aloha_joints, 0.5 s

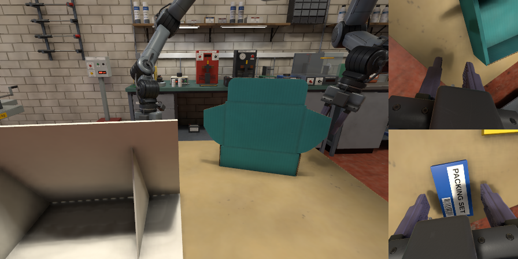R joints -13 51 -22 81 -38 -28 60, 290 -457 34, 14 2 -99, 13 -99 0, 84. L joints -39 -5 7 119 -59 -72 26, 179 151 142, 3 -25 -97, -39 -90 22, 36. Torso joints 731. Base. Camera 892 -5 364, -86 -36 -36, -39 92 -1
[-0.675, -0.093, 0.129, 2.081, -1.031, -1.264, 0.455, 0.38, -0.222, 0.885, -0.390, 1.405, -0.667, -0.493, 1.042, 0.90, 0.731, 0.000, 0.000, 0.000]

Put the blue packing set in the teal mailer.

[-0.675, -0.093, 0.128, 2.080, -1.031, -1.264, 0.455, 0.38, -0.182, 0.844, -0.418, 1.327, -0.637, -0.481, 0.989, 0.47, 0.731, 0.000, 0.000, 0.000]
